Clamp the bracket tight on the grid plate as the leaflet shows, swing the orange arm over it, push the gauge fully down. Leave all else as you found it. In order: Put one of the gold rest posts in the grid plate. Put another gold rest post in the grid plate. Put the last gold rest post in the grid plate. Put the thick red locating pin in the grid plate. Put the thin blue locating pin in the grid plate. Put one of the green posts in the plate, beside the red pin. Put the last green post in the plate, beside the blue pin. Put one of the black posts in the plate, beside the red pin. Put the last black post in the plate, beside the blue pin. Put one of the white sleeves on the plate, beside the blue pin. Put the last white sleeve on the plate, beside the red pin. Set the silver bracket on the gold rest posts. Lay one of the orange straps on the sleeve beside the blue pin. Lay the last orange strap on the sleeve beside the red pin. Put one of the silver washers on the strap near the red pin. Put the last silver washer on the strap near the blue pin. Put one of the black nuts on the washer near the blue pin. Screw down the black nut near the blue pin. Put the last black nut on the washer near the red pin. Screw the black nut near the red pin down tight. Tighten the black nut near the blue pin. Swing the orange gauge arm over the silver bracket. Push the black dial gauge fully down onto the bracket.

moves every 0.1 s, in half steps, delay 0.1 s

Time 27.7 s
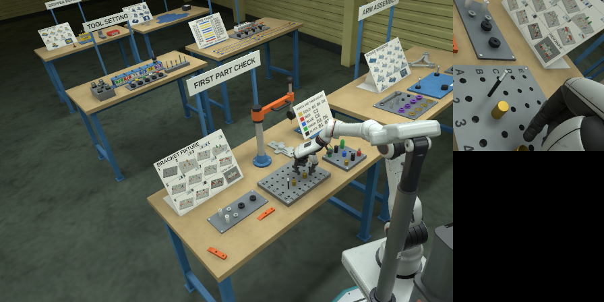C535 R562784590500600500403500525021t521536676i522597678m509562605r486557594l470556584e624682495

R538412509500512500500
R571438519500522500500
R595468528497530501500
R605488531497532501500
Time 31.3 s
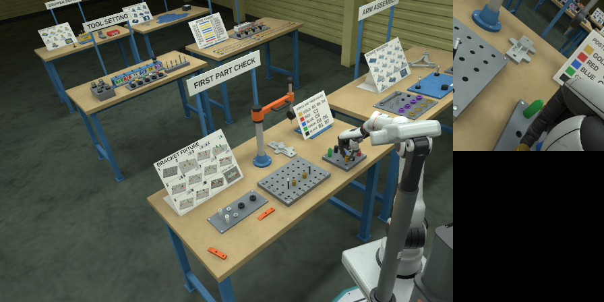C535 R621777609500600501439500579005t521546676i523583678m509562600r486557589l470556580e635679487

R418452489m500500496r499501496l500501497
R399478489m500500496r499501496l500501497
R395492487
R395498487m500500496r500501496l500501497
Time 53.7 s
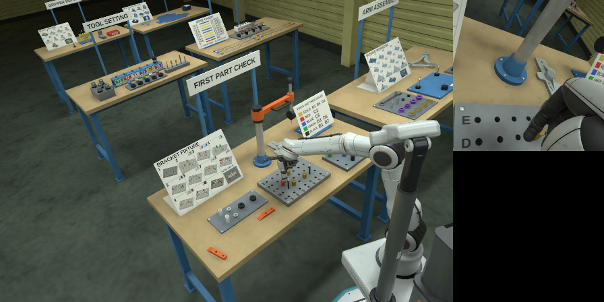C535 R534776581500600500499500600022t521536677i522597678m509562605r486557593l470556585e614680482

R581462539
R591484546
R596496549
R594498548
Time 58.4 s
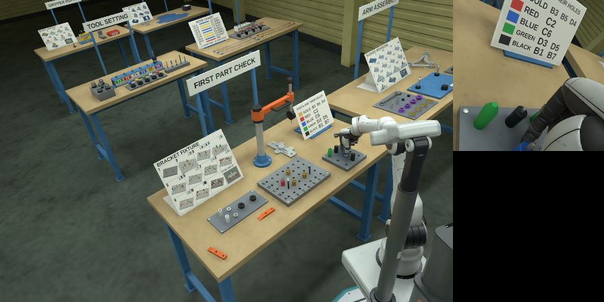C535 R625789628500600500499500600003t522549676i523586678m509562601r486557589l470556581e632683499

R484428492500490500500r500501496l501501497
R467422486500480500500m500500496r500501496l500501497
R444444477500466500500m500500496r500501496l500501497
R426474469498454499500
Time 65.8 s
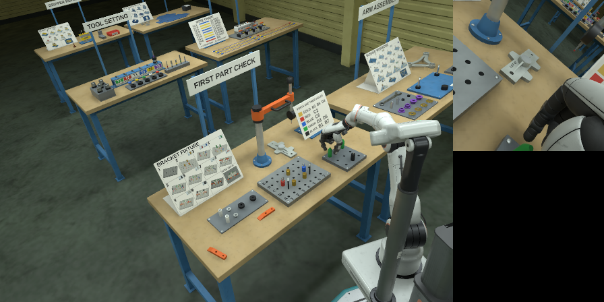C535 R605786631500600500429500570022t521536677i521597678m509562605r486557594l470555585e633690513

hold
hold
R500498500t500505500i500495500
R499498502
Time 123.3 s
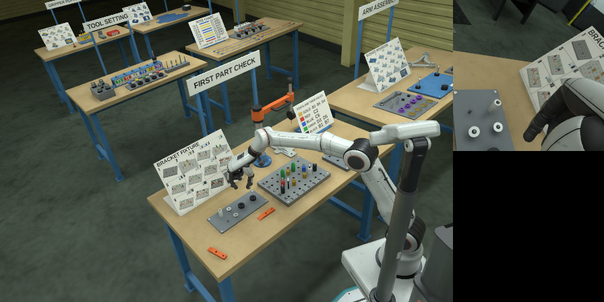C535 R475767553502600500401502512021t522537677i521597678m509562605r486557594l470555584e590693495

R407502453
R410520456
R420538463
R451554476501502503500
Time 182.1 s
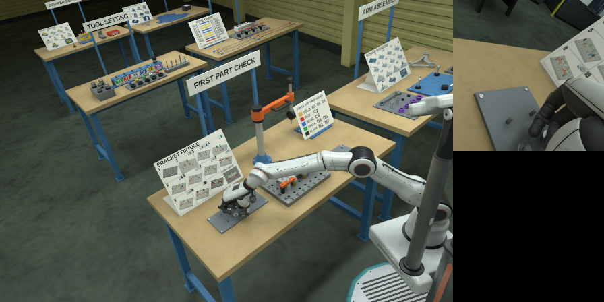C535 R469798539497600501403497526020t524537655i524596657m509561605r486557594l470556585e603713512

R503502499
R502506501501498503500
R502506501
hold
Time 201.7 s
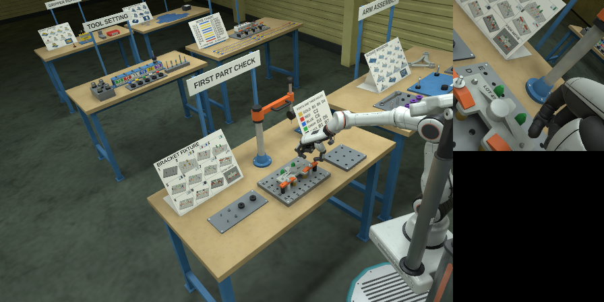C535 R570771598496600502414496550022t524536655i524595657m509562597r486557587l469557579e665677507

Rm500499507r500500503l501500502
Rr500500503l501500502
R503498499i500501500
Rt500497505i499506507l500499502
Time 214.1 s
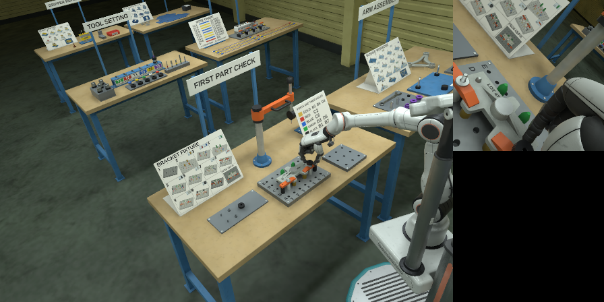C535 R570774597497600502413497550018t521539676i522593678m509564589r486560579l469560572e664677507

Rt500492500i500509500m500499505r500498509l500499505
Rm500499512r500499507l501497508
Rm500500509r500500504l500499505
Rm500500509r500500503l500499502
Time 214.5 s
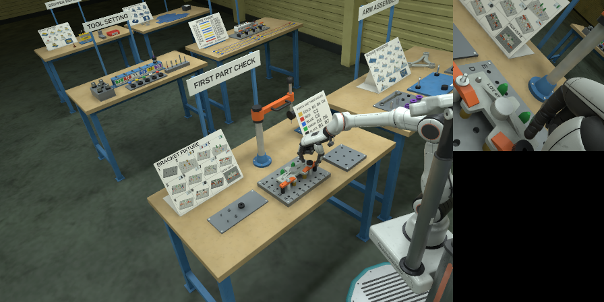C535 R570774597497600502413497550030t521530676i522602678m509562596r486557587l469558578e664677507

Rm500500503r500500503l500500502
Rm500500503r500500503l501500502
Rr500500503
R504498497r500500503l501500502
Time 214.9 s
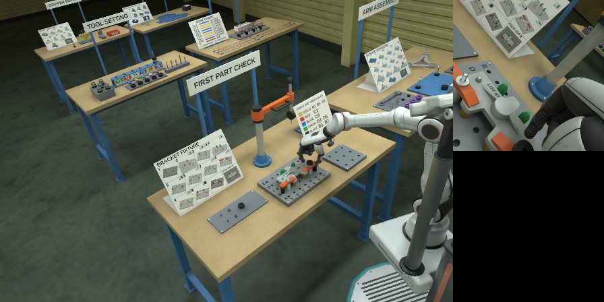C535 R570774597497600502413497550031t521530676i522603678m509562604r486557591l469557582e664677507

R507496495499500497500r500500503
R509496495497500496500l500499501
R509496495497500496500l500499501
R506498496
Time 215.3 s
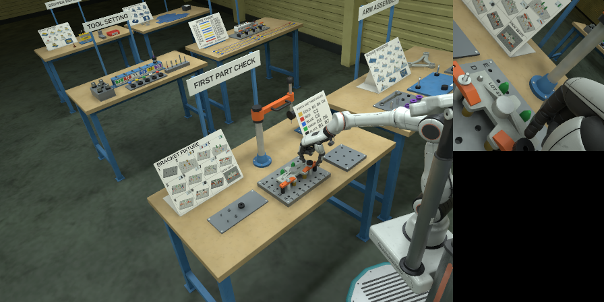C535 R572774596499600500413499550031t521530676i522603678m509561605r486557594l469556584e665677507

hold
hold
R521498502498498499500
R538498503
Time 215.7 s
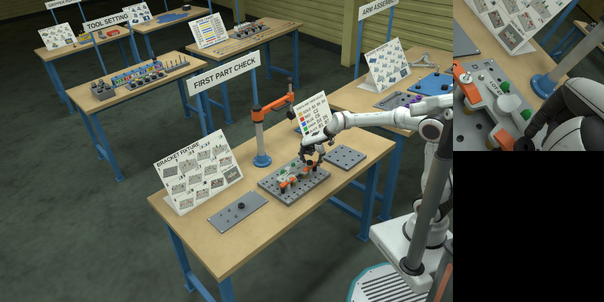C535 R573774596500600500413500549031t521530676i522604678m509562605r486557594l469556584e665677506

R539498506
R535500506
R530500497i500492499
R528500489i500491499
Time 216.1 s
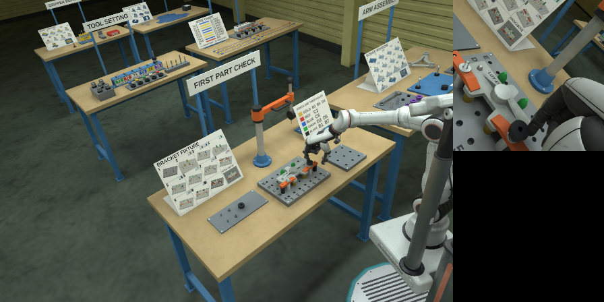C535 R580774597500600500413500549034t521530676i521608679m509562605r486557594l469556584e667676504

R522500482i501490499
R516500477
R510500471i502492499
R502500468
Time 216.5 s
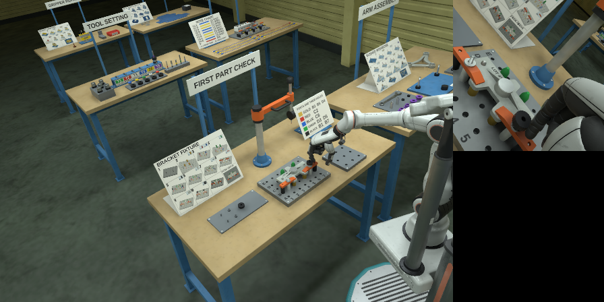C535 R584774594500600500413500550029t521530676i521600677m509561605r486557594l469556584e670676500

R493500468
R485500471i501502500
R481500475i500505501
R477500482i500507501
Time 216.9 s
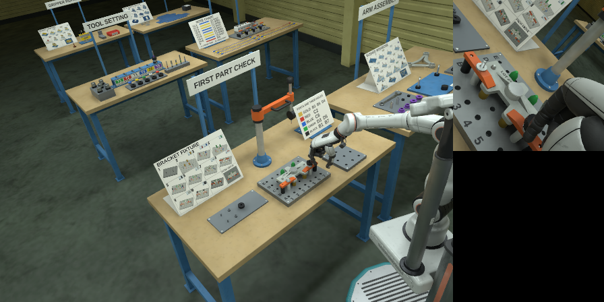C535 R582773588500600500413500549027t521530676i522595677m509561605r486557594l469556584e672676498

R474502490i499508501
R474500498i499508501
R476500508i499510501
R479500516i498510501
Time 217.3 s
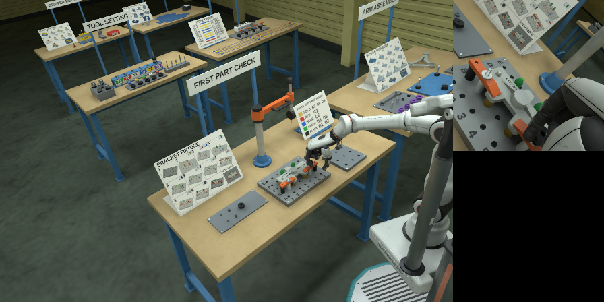C535 R577774586500600500413500549028t521530676i523597677m509562605r486557594l469556584e671676499

R487500523i498511501
R495498529i498509501
R504498533
R509500531i498500500
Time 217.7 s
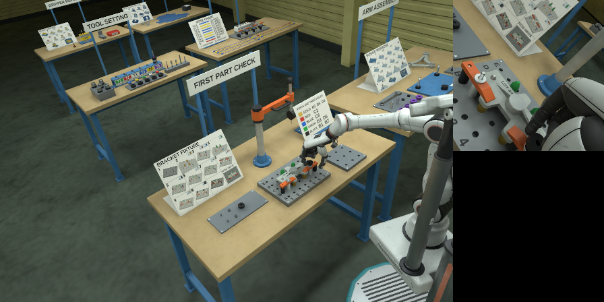C535 R574774592500600499412501548035t521530676i522611678m509562605r486557594l469556584e667677504

R516498528i498497500
R523498522i498494500
R526500515i500492500
R528500507i501491500
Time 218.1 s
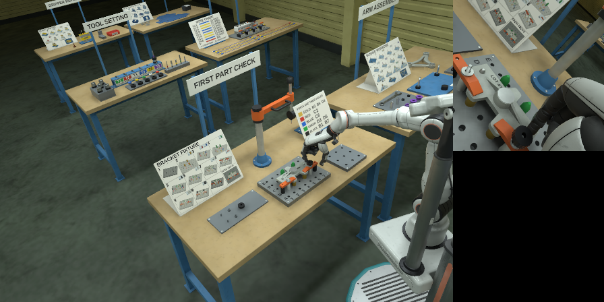C535 R578774597500600499413500549034t521530676i519610679m509562605r486557594l469556584e666677506

R528498498i501491499
R527498491i501490499
R519498483i501492499
R516500477i502493499
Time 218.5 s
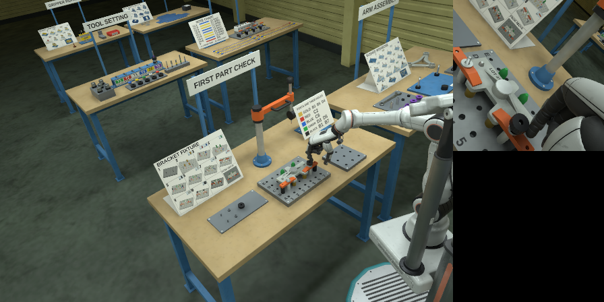C535 R582774597500600500413500549032t521530676i520605678m509561605r486557594l469556584e668676504

R510500471i502493499
R502500468i502495500
R491500469
R485500471i501502501
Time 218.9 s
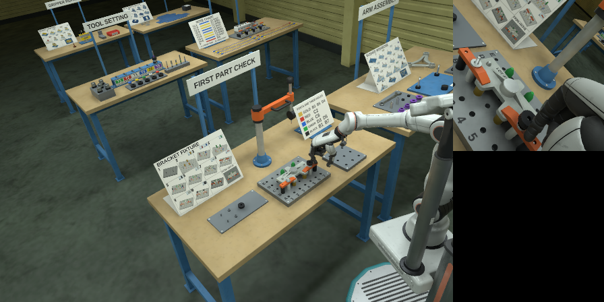C535 R584774590500600500413500550027t521530676i522595677m509561605r486557594l469556584e671676498

R480500477i500505501
R477500482i500507501
R474500490i499508501
R472500498i499509501
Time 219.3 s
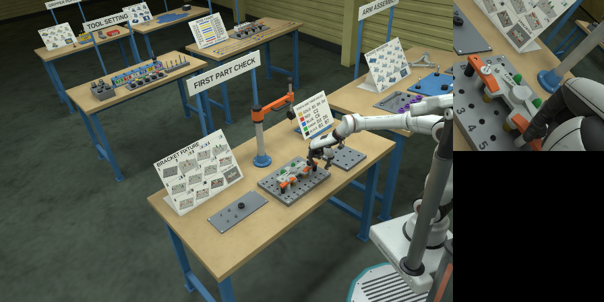C535 R580774587500600500413500549027t521530676i523596678m509562605r486557594l469556584e672676498

R474500507i499510501
R481500517i499511501
R487500523
R493498528i498509500
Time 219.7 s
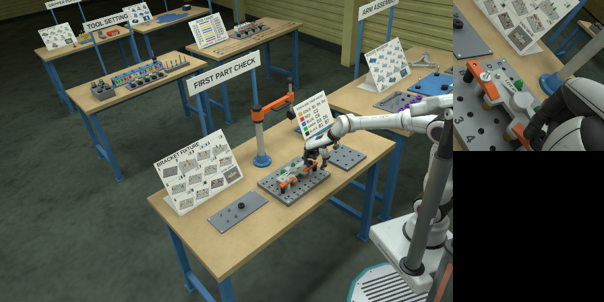C535 R574774588500600499413501548031t521530676i523604678m509562605r486557594l469556584e668676502

R502498532i497506500
R508498533i497501500
R516498528i498496500
R521498521i499493499
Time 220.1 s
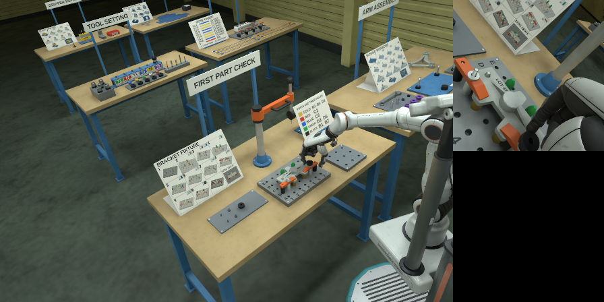C535 R575774594500600499413501549035t521530676i520612679m509562605r486557594l469556584e666677505

R526498515i500492499
R528498507i501491499
R528498498i501491499
R527500491i502490499
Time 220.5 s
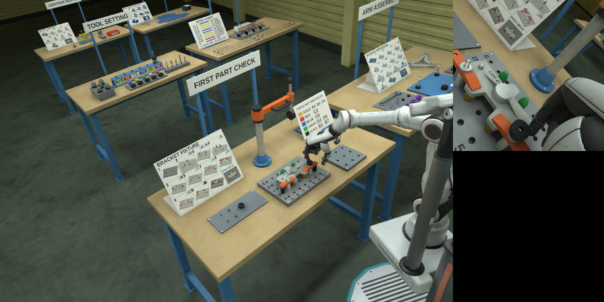C535 R580774597500600500413500549033t521530676i520607678m509561605r486557594l469556584e667677504

R521500484i502491499
R516500477i502491500
R508498470
R501500467
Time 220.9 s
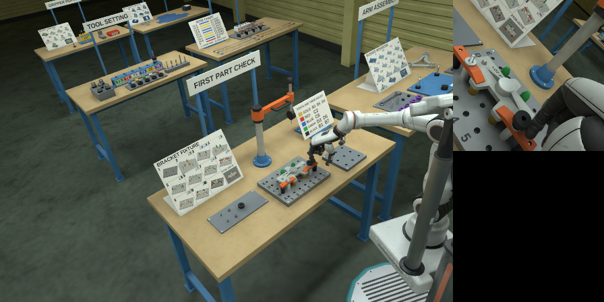C535 R584774594500600500413500550029t521530676i521599677m509561605r486557594l469556584e670676500

R493500468
R485500471i501502501
R480500477i500505501
R477502482i500507501
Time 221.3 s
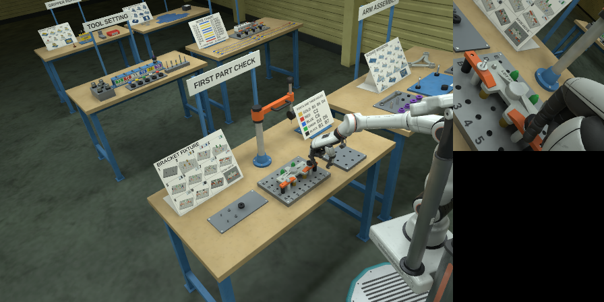C535 R582774588500600500413500549027t521530676i522595678m509561605r486557594l469556584e672676498

R474502490i500508501
R472500498i499509501
R476500508i499509501
R481498517i498509500
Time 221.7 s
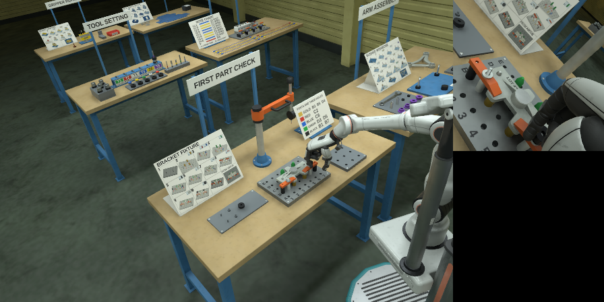C535 R577774586500600500413501549028t521530676i523599678m509562605r486557594l469556584e671676499

R486498524i498509500
R490498529
R492494539i497507500
R491492542i498501500
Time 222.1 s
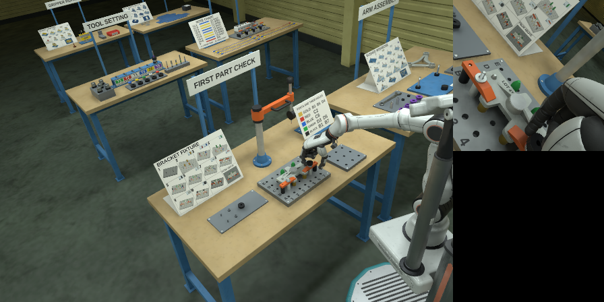C535 R573774591501600499412501548034t521530676i522609678m509562605r486557594l469556584e667676503

R493494528i499498500
Ri500495500
R501498498i501494500
hold
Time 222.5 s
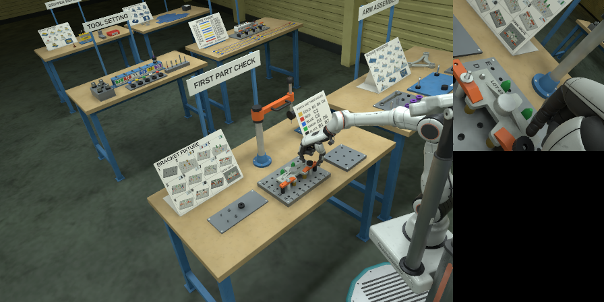C535 R572774596500600499413501549032t521530676i521606678m509562605r486557594l469556584e664677507

hold
hold
R520500501
R538502505502502501500
R539502506
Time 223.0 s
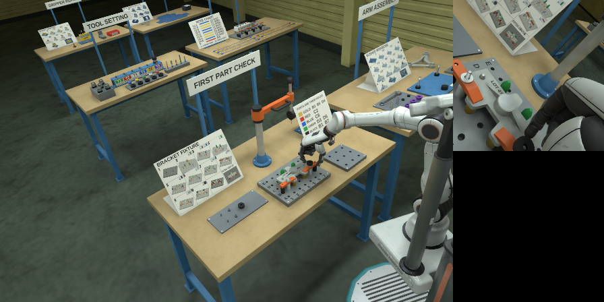C535 R573774596500600500413500549031t521530676i521604678m509562605r486557594l469556584e665677507

R534500503i500495499
R530500497i500493499
R527500491i501492499
R521500484i501492499
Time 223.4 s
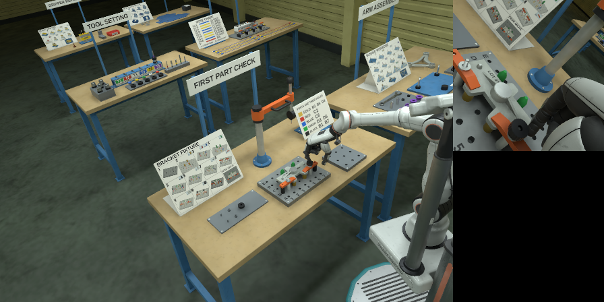C535 R580774597499600501413499550033t521530676i520608678m509562605r486557594l469556584e668676504

R516498477i502492499
R510498471i502492499
R502500468
R492500467i501497500
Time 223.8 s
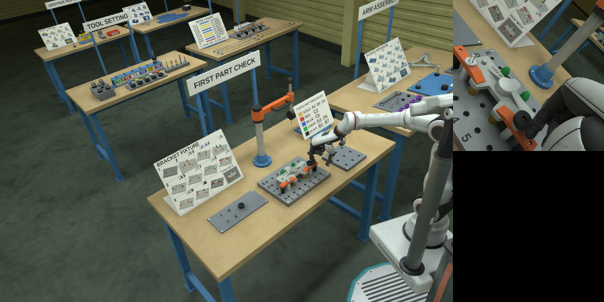C535 R584774593499600501414499551029t521530676i521599677m509561605r486557594l469556584e671676499

R486500469i501501501
R481502475i500504501
R477502482i500506502
R475500492i499507501
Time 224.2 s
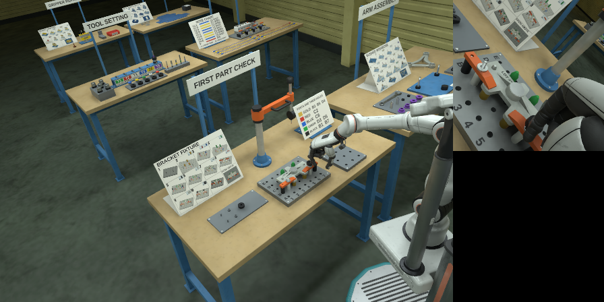C535 R581774588500600501413499550027t521530676i523595677m509561605r486557594l469556584e672676497

R474500498i499509501
R476500508i499510501
R479500516i498511501
R487498523i498510501
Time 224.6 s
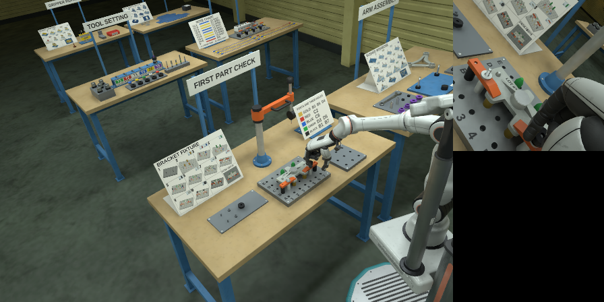C535 R576775587500600500413500550028t521530676i523598677m509562605r486557594l469556584e670676500

R495498529i497509501
R504498533
R509498531
R516498528i499496500
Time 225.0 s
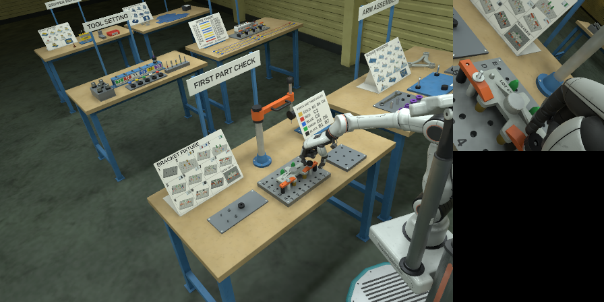C535 R574775593500600500413500549035t521530676i521611679m509562605r486557594l469556584e666677504

R523498522i499494499
R526498515i500492499
R528498507i501491499
R528498498i501492499
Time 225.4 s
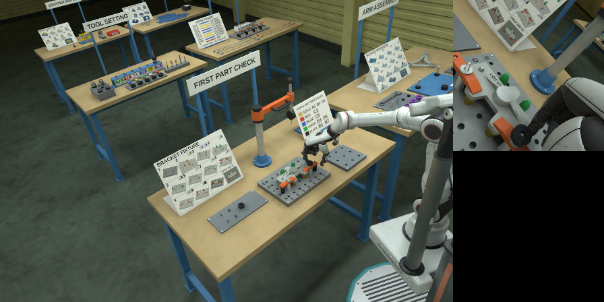C535 R578775597500600500413500550034t521530676i520609678m509562605r486557594l469556584e666677505

R526500493i501491499
R521500484i501492499
R516498477i502492499
R510498471i502492500
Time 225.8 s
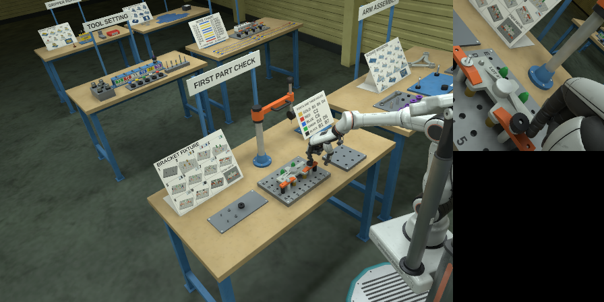C535 R582775596500600501413499550032t521530676i520605678m509561605r486557594l469556584e669676502

R502498468
R492500467
R485500471i501502500
R480500477i501505501
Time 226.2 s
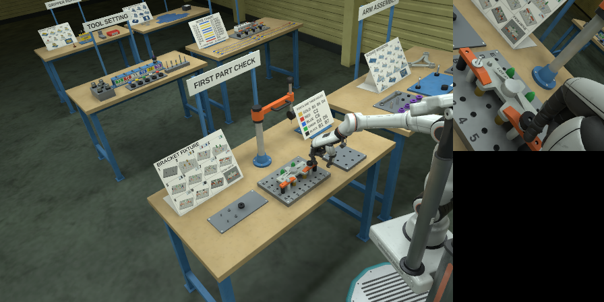C535 R583774590499600501414499550027t521530676i522595677m509561605r486557594l469556584e672676498

R477502482i500507501
R476502490i499509501
R474502498i499509501
R476500508i499510501
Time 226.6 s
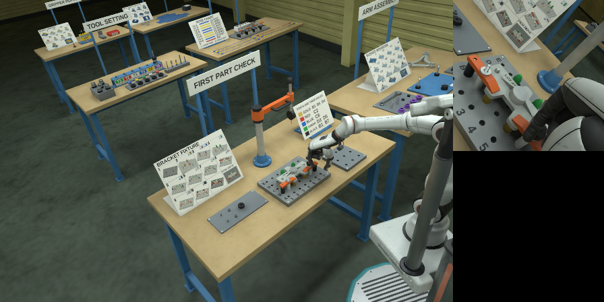C535 R579775587500600501413500550027t521530676i523596677m509562605r486557594l469556584e671676498

R480500515i498511501
R485498522i498511501
R492498530i497510501
R501498534
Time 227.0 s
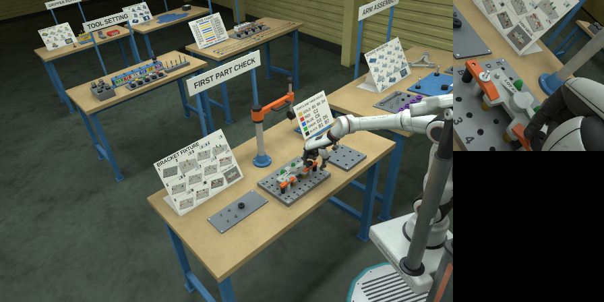C535 R574775588500600500413500549031t521530676i523603678m509562605r486557594l469556584e668676502

R509498531i498501500
R518498527i499497499
R521498521i500495499
R524498514i500492499
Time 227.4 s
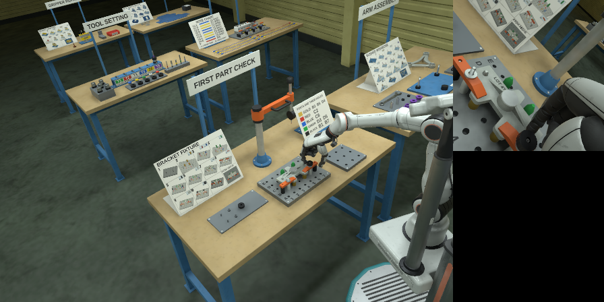C535 R575775595500600500413500549035t521530676i520612679m509562605r486557594l469556584e666677505

R528498507i500492499
R528498498i501491500
R526500493i501491500
R521500484i502492500
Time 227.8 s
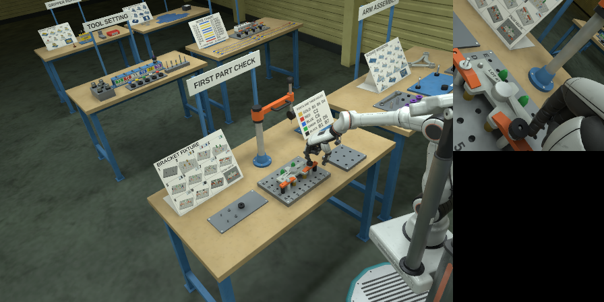C535 R581775597500600500413499550033t521530676i520606678m509561605r486557594l469556584e668676503

R516498477i502493499
R508498470
R501500467
R492500467
